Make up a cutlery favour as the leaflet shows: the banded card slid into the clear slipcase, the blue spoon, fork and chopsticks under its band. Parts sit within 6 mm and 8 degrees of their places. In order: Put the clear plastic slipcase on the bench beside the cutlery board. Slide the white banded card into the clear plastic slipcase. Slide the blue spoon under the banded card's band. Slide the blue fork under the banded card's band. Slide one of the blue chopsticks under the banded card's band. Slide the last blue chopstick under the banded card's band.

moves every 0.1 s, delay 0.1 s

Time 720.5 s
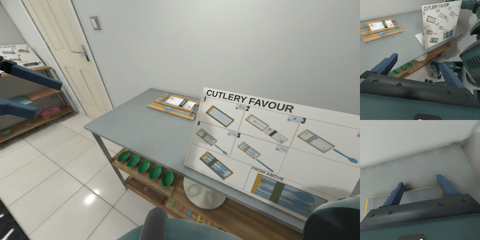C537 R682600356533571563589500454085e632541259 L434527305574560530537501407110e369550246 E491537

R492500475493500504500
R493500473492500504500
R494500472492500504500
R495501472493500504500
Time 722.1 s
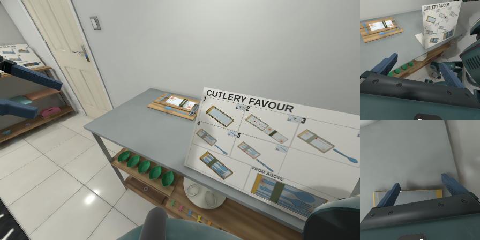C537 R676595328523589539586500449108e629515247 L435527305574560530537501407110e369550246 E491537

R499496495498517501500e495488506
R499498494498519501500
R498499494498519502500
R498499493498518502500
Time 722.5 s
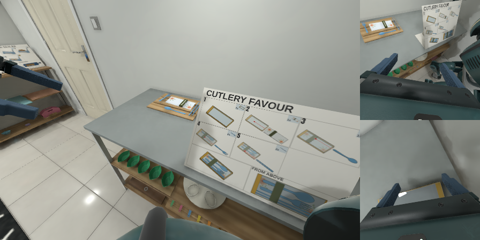C537 R675593325530591530571500430108e627510250 L434528305574560530537501407110e369550245 E491537

R498499493499519502500
R498500493499519502500
R498499494498519502500
R497500494498519502500
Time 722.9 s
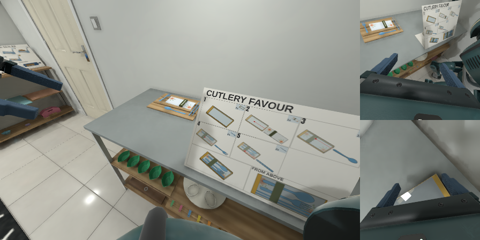C537 R674593323534592519549500413108e624506255 L434528305574560530537501407110e369550245 E491537

R497499494499519502500
R497499493499518503500
R497500493500518503500
R497500494500519502500
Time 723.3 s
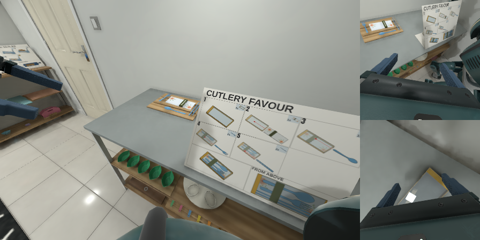C537 R673593320534594508523500403108e622504259 L434528305574560530537501407110e369550245 E491537

R497500494499519502500
R497500494499519503500
R496500494500519503500
R496500494500518502500
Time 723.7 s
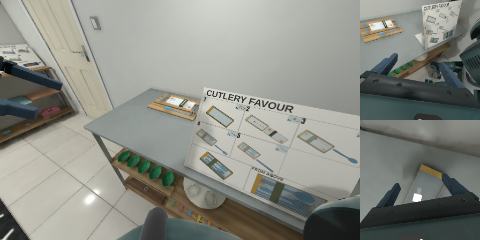C537 R671593317531595498495500400108e621503263 L434528305574560530537501407110e369550245 E491537

R496500494500518502500
R496500494501518502500
R496501495501518502500
R497501495500517502500
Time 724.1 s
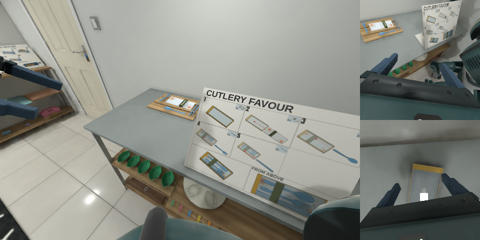C537 R669593315527596492468501405108e620503265 L434528305574560530537501407110e369550245 E491537

R498500497500512502500
R498500498500508501500
hold
hold
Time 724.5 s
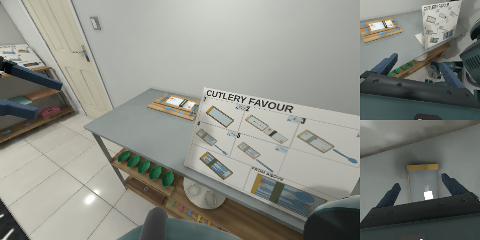C537 R668593314523596488453500412108e619503267 L434528305574560530537501407110e369550245 E491537

hold
R498501500501502501500
R495503501501505501500
R492506502501509502500
R490508503501512502500
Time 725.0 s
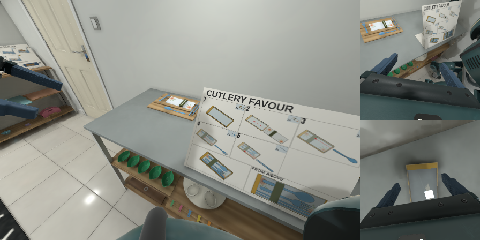C537 R667594314522597488450501414108e619503267 L434528305574560530537501407110e369550245 E491537

R491511502501511502500
R493513502501508501500
R496514501501504501500
R498513500
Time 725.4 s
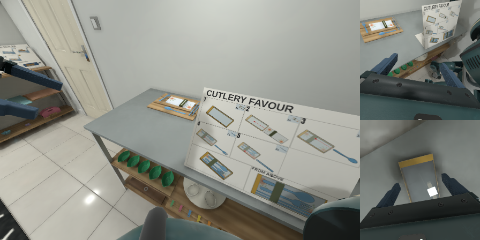C537 R664598315518597486437500422108e619505269 L434528305574560530537501407110e369550245 E491537

R500509500
R500504501500500500500
R500502500
hold
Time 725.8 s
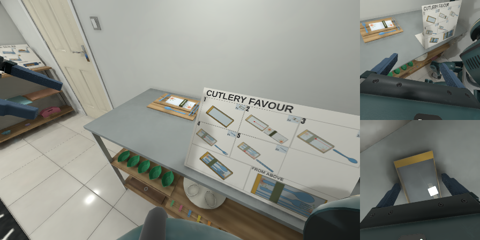C537 R663602315517598486437500423108e620507270 L434528305574560530537501407110e369550245 E491537

R501500499500500500460
R500500500500500500460
R500500500500500500460
R500500500500500500460
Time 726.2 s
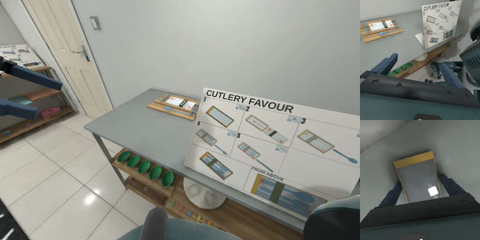C537 R663602315517598486437500423095e620507270 L434528305574560530537501407110e369550245 E491537

R500500500500500500490
R500500500500500500490
R500500500500500500490
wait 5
R500496500
R500490500
R500481501
